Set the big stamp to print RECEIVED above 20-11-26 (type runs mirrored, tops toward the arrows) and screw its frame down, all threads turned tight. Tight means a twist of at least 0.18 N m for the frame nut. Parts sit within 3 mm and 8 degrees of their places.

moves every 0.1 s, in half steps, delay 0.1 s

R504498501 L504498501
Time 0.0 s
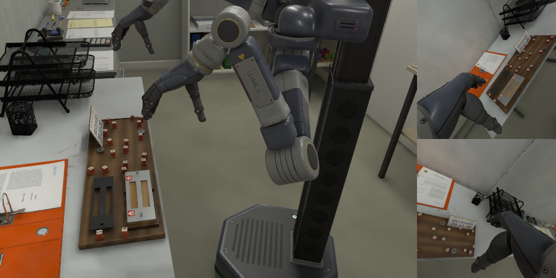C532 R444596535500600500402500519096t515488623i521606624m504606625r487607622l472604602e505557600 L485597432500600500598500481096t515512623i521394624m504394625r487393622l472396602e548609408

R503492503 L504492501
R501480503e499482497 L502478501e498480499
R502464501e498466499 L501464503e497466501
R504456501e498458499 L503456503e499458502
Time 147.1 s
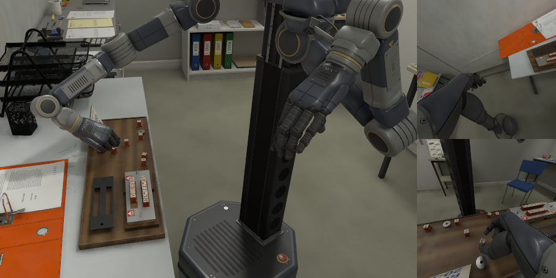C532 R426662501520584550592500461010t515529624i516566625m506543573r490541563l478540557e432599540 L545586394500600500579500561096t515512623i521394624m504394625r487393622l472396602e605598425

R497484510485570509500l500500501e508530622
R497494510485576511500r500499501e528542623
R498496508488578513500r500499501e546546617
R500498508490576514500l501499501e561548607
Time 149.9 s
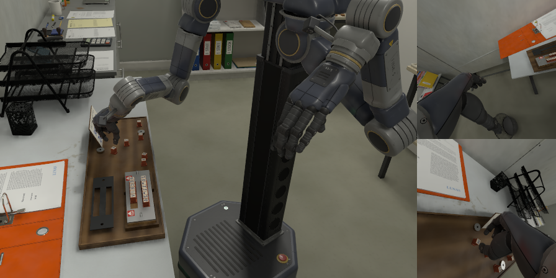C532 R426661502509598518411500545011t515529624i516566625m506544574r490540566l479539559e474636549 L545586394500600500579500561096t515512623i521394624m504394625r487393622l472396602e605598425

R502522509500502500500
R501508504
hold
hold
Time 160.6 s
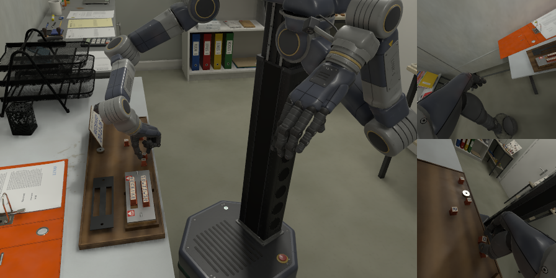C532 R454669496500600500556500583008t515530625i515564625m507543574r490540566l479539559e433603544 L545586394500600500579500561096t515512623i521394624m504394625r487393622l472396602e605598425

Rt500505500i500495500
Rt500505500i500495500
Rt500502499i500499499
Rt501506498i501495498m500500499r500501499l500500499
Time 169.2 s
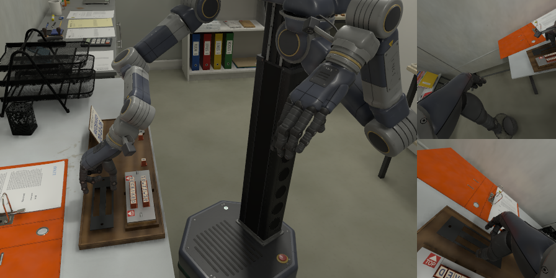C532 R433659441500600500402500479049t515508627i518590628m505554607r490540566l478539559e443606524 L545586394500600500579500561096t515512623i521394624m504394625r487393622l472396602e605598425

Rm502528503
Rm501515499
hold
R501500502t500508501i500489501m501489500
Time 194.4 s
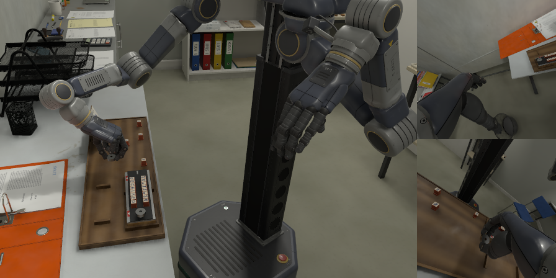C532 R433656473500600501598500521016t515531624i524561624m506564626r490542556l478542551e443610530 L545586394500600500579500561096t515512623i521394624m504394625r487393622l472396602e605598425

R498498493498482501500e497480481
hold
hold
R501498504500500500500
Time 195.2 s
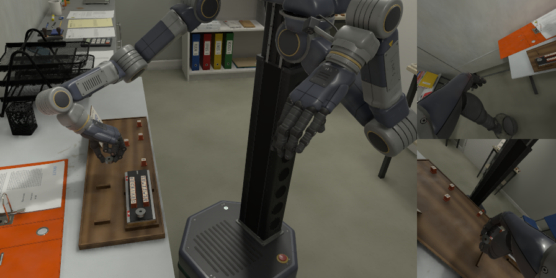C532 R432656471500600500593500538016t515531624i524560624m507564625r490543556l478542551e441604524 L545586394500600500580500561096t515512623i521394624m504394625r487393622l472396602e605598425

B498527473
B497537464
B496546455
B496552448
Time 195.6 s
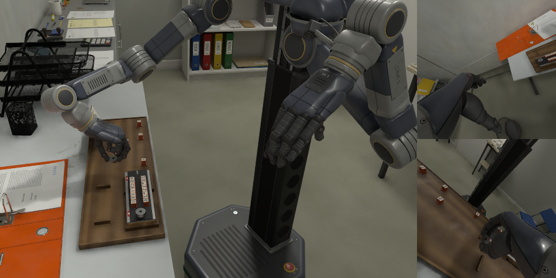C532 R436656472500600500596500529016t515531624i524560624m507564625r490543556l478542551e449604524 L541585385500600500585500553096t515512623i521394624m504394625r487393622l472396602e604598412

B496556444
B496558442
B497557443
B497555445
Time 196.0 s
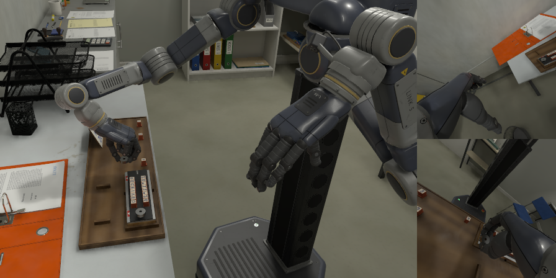C532 R444656471500600500599500512016t515531624i524560624m507564625r490543556l478542551e465604521 L533586368500600500593500538096t515512623i521394624m504394625r487393622l472396602e600598385

Ri499496499 B497550450
B497543457
B497534465
B497525475
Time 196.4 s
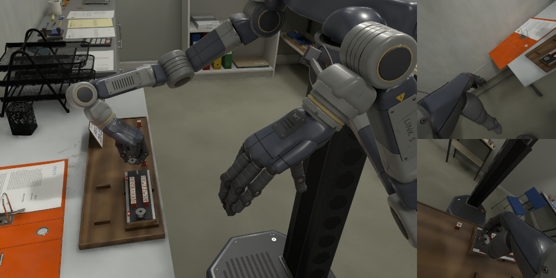C532 R450656470500600500600500498016t515531624i524561625m507564625r490543556l478542551e479604516 L523586354500600501597500524096t515512623i521394624m504394625r487393622l472396602e591598361

B498514486
hold
hold
hold
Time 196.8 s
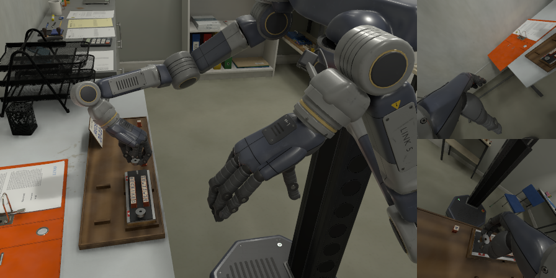C532 R452656470500600500600500494016t515531624i524561625m507564625r490543556l478542551e483604515 L520586352500600500598500520096t515512623i521394624m504394625r487393622l472396602e587598353

hold
hold
hold
Rt501516495m499488494
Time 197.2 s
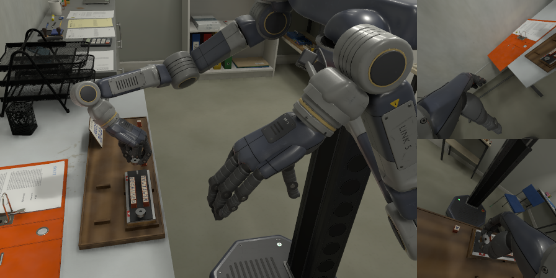C532 R452656470500600500600500494016t515531624i524561625m507564625r490543556l478542551e483604514 L520586352500600500598500520096t515512623i521394624m504394625r487393622l472396602e588598354

hold
hold
hold
hold
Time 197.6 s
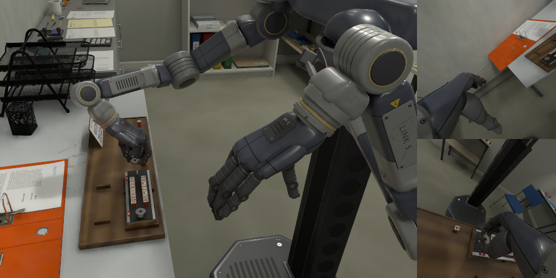C532 R452656470500600500600500494016t515531624i524561625m506563625r490543556l478542551e483604514 L520586352500600500598500520096t515512623i521394624m504394625r487393622l472396602e588598354

Li501500500r500507501l500501500
Li502500500m501500500r500533498l502518507
Lm502500500r502562474l505549500
Li502500500r502556453l507563475
Lr503532451l505546452
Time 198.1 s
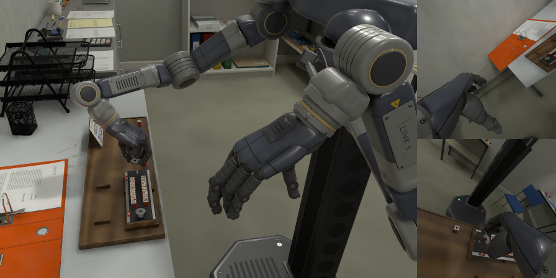C532 R452656470500600500600500494016t515531624i524561625m506563625r490543556l478542551e483604514 L520586352500600500598500520096t515512623i523395624m505394625r487428618l474416609e588598354

Ll503518460
Lr500501490l500500480
Ll501500496
R504502499 L501502506t500493501i500510501m500508500r500500496l501499497
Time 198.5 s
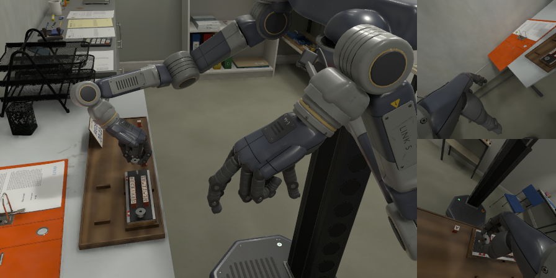C532 R452656470500600500600500494016t515531624i524561625m506563625r490543556l478542551e483604514 L520586352500600500598500520096t515512623i524395624m506394625r490460570l478462563e588598354

R507510495500498500500 L497512515t500488501i500515501m500512500e513500506
R507518493500496500500 L491524526t500488501i500514500m500512500l500499498e528500509
R505522495 L489534539t500487500i500511500m500512500e529504513
R504518499t499516495 L485544550t500487500i500512500m500512500e513520516
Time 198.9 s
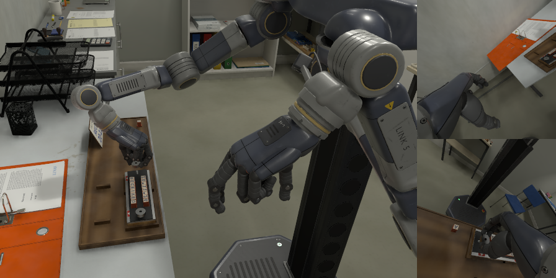C532 R452658469500600500600500496016t515531624i524561625m506563625r490543556l478542551e484604513 L519589355500600500598500520080t515502624i524409625m506405625r490460566l479461560e591598355

L481552557t500487500i500513500m500512500
L477560562t500487500i500512500m500512500
L478562563t500489500i500512500m500512500
L478562565t500490500i500505500m500512500
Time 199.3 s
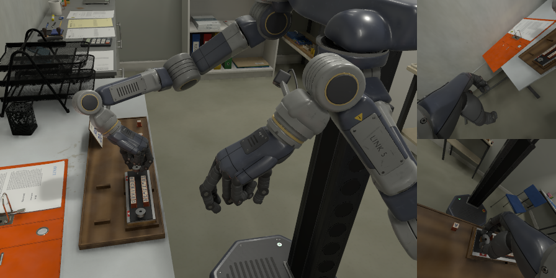C532 R453661468500600500600500496016t515531624i524561625m506563625r490543556l478542551e484605512 L514601366501600500598499520051t515487624i524423625m506419625r490460566l479461560e592605359

L478564565t500492500i500505500m500505500e481552536
L476564566t500498500m500505500e480554543
L476564566500498500500t500497500
L476562566t500494499i499504499m500505499r500499499l500500499
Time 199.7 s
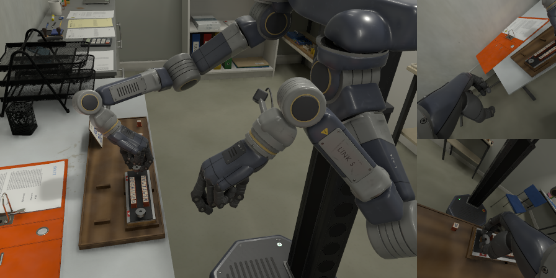C532 R453661468500600500600500496016t514531624i524561625m506563625r490543556l478542551e484605512 L509615380500600500598499520032t515477624i524431625m506429625r490460566l479461560e589616367

L477564568t500498500i500501500m501501500r500499500l501500500
L476564566
L478564565
L476564564498498502500i500499500e498526541
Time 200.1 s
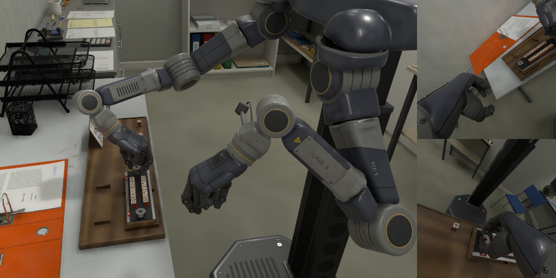C532 R453661468500600500600500496016t514531624i524561625m506563625r490543556l478542551e484605512 L503630394501600500598499521027t515474624i524433625m507432625r490460566l479461559e587625377

L472562565498496502500e489524537
L465558562500492500500
L452550556500482500500
L447536549500474502500
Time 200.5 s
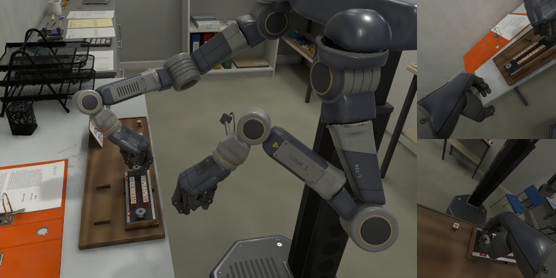C532 R453661468500600500600500496016t514531624i524561625m506563625r490543556l478542551e484605512 L496643408500600500597500525028t515475624i524432625m507432625r490459566l479461560e584631386

L450522536500474502500
L456516527498474500500
L462516524500474500500e474514666
L456514523500470500500e467494672
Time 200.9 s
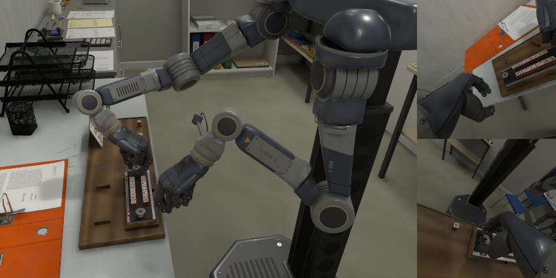C532 R453661468500600500600500496016t514531624i524561625m506563625r490543556l478542551e484605512 L485650417500600500590500543028t515475624i524432625m507432625r490459566l479461560e574639410

L443508519498464500500e445478647
L432506519498458500500e431468615
L427518521498454502500e429460594
L431532520498458502500
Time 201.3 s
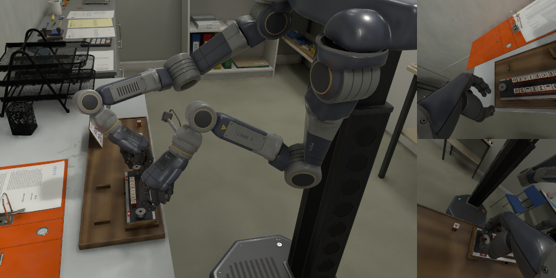C532 R453661469500600500600500496016t514531624i524561625m506563625r490543556l478542551e484605512 L473652422501600501576499565028t515475624i524432625m507432625r490459566l479461560e563635443

L460544512498474502500
L488548502
L503540495
L504526497
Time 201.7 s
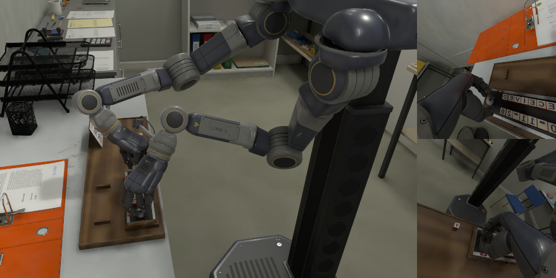C532 R453661469500600500600500496016t514531624i524561625m506563625r490543556l478542551e484605513 L462661425500600500561500579028t515475624i524432625m507432625r490459566l479461560e555631451

L504512497
L502504500
L502502500
hold
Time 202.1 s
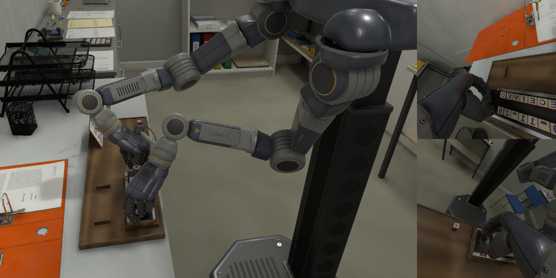C532 R453661469500600500600500496016t514531624i524561625m506563625r490543556l478542551e484605512 L463664425500600500561500579028t515475624i524432625m507431625r490459566l479461560e556632449

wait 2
R502498498
R504498497
R504498497
hold
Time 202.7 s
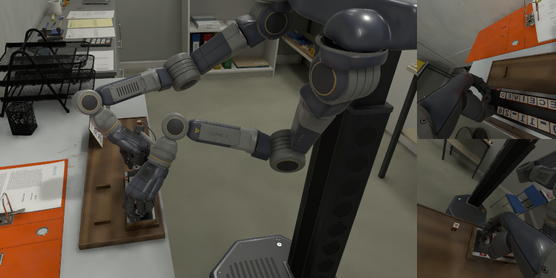C532 R453661468500600500600500496016t514531624i524561625m506563625r490543556l478542551e484605512 L463664425500600500561500579029t515475624i524432625m507431625r490459566l479461560e556632449

hold
R501502504 L502498500t500499500m500501500
R501504506 L502494500t501492499i500503500m499504499r500500499l500500499
L502492500t502479494i499510497m499510496r500500497l500500498
R502500502 Lt504467487i498517495m499517493l500500497
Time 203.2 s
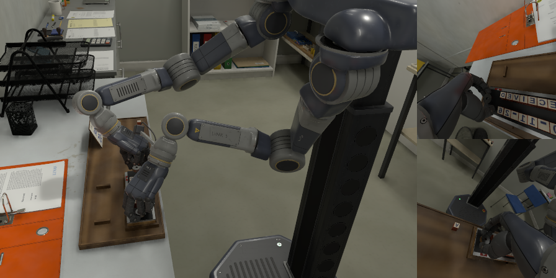C532 R453661469500600500600500496016t514531624i524561625m506563625r490543556l478542551e484605512 L463664425500600500561500579026t515473624i524432625m507432625r490460566l479461559e556632450

Lt504465482i497519493m499519491r500500497
R502500502 Lt503473487i498514495m500515493r500500497l501499497
R502502502 Lt502477491i498513496m500513495
R502504500 Lr500500497l501499498
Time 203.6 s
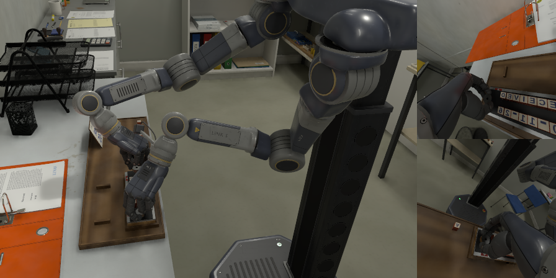C532 R453662469500600500600500496016t514531624i524561625m506563625r490543556l478542551e484605513 L463664425500600500561500579016t516466623i523435625m505435624r490460562l479461556e556632450

R504508499 Lr500500497l500500498
R502508500
Lt502478491i498512496m500512495r500499497l500500498
R502500500t500513496i499497499m500489495 L502498500t501479492i498511497l500499498
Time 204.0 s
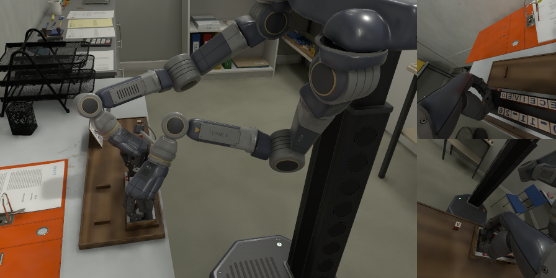C532 R453663469500600500600500496016t514531624i524561625m506563625r490543556l478542551e484605512 L463664425500600500561500579016t516467623i524436625m506435625r490460559l479460553e556632450

Rt500515495i499496499 Lm500511496
Rm500488495 Lt501480493r500499499
Rt500516495i499495499 Ll500499499
Rm499488495
L504496499t501481493i498510497m500510496r499499499
Lt501482493
Lr500499499
hold
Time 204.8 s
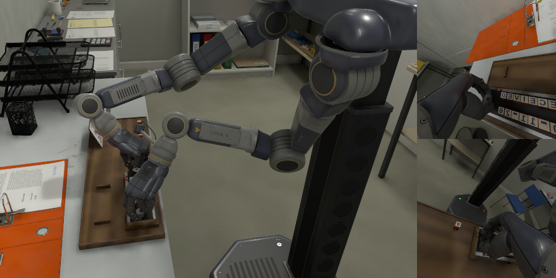C532 R453663469500600500600500496016t514531624i524561625m506564625r490543556l478542551e484605512 L463664425500600500561500579017t516467623i524435625m506435625r490457556l478458551e556632450

hold
R504500499500550500500t500518494i499494498m499487494 L502498500500550500500t500484494i499509497m500509496
R506500499500598500500 L502498500500598500500t500486495i499508498m500508497
R506500499498608500500 L504496499500608500500t500485495
R506500497498602500500 L502496500500602500500t501484494i498508497m500509496
